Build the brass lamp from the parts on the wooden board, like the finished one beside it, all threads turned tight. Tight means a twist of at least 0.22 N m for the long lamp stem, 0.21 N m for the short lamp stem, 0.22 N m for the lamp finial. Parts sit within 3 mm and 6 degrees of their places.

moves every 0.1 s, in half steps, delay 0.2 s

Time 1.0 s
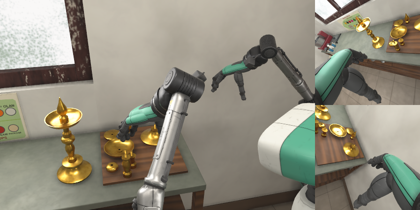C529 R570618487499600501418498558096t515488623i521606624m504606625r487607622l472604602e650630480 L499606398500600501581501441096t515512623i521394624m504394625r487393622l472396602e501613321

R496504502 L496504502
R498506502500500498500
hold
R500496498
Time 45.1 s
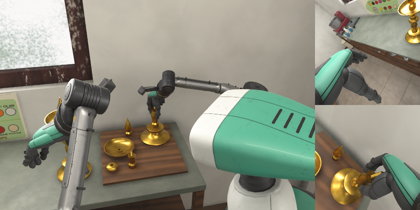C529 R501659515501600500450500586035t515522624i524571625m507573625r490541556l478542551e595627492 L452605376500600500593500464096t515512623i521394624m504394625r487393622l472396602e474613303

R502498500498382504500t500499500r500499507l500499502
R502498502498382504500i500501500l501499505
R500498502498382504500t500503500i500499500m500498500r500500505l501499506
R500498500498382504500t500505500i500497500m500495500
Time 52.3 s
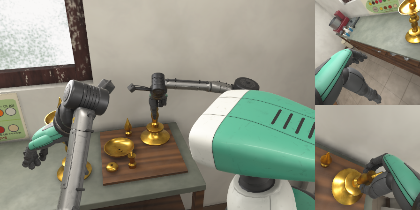C529 R500659515499600500507500600029t515525625i524568625m506570626r490541556l478541551e587623493 L451606375501600500593499464096t515512623i521394624m504394625r487393622l472396602e475613302

R504500500498394500500t501499500i500503500m500503500
R502500500498384502500t500499500m500502500
R500500498498382502500t500499500m499500500
R500500498500382502500i500501500m500499500r500500502l501500502
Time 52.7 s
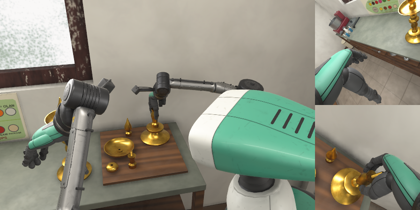C529 R501659515501600500469501595035t515523624i524571625m506573625r490541557l478540552e591625493 L452605376500600500593500464096t515512623i521394624m504394625r487393622l472396602e474613302

R500498498500380502500t500499500r500500503l501499502
R500496500498382502500t500499500m501500500r500499503l501498503
R500496500498382504500m500501500r500500502l501498503
R500496500498382504500t500503500i500497500m500497500r500500506l500500505
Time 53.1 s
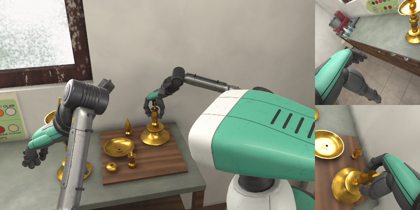C529 R501660514502600500409502541036t515522624i524573625m506572625r490541560l479540554e603632491 L451605375501600500593499464096t515512623i521394624m504394625r487393622l472396602e475613302

R500496500498382504500t500505500i500495500m500495500
R500496500498398504500t500505500i500495500m500495500e437464510 Le498500500
R500496500498474502500t500502500i499500500m500499500
R500496500500560500500t500508498i499498499m500498498r500500498l500500499
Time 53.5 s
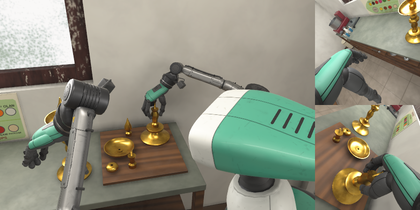C529 R501660514501600500408501461031t515524624i524569625m506571626r490540565l479539559e598629492 L451606376500600500593500464096t515512623i521394624m504394625r487393622l472396602e475613302

R502500500502606500500t500511497i499497499m500497498r500500497l501500497e559540489
R500498500502616502500t501508498i500497499
R496498500502618502500t502507498i500496499m500494498r500500497l501501497
R496496500502618502500t502508498i499495499m500493498r500500497
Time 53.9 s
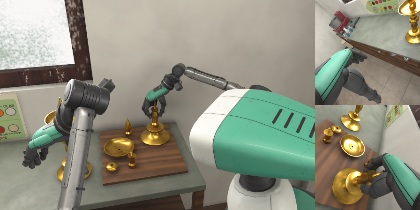C529 R501660514501600500400501509029t514526624i524570625m506572625r491540563l479539557e603632491 L452606375501600500593499464096t515512623i521394624m504394625r487393622l472396602e474614303

R498496500502616500500t502511497i499495499l500500498
R498496500502616500500t502514497i499495499r499500497l500500498
R498496502502618500500t501513497i499494499l500500498e435456512 Le498500500
R500496502502618500500t501511498i499495499r500500498
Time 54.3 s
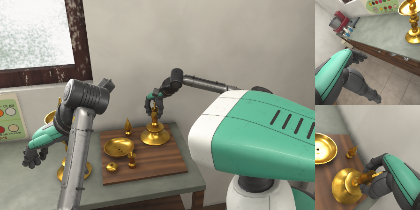C529 R500660514501600500431501572029t515526624i524569625m506570625r491540560l479540555e602632491 L451605376500600500593500464096t515512623i521394624m504394625r487393622l472396602e474613303

R500494502502618500500t500504500i500498500m500498500r500500501l500500501e408440502 Le498500500
R500498502502602500500t500500499i500501500m500501500
R500496502500526498500t500499500i500502500m500502500r500500502
R500498500498442498500t501499500i500503500m500503500
